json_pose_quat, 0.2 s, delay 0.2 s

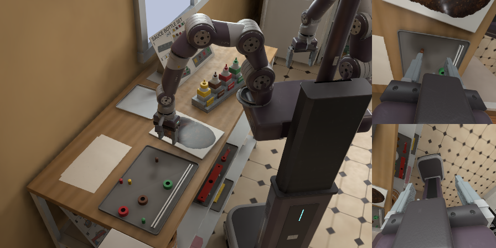R 335 -100 262, 0 0 -100, 0 -100 0, 94. L 57 521 133, 0 -1 -100, -56 -83 1, 52. Base. Camera -969 575 1165, 73 -9 -68, -12 -99 0
{"right": {"position": [0.335, -0.100, 0.262], "rotation": [0.000, 1.000, 0.000, -0.001], "gripper": 0.094}, "left": {"position": [0.057, 0.521, 0.133], "rotation": [0.006, 0.955, -0.295, 0.001], "gripper": 0.052}, "base": [0.000, 0.000, 0.000]}

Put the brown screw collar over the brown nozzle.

{"right": {"position": [0.334, -0.100, 0.262], "rotation": [0.001, 1.000, 0.000, 0.000]}, "left": {"position": [-0.038, 0.575, 0.100], "rotation": [0.003, 0.997, -0.075, -0.006]}}
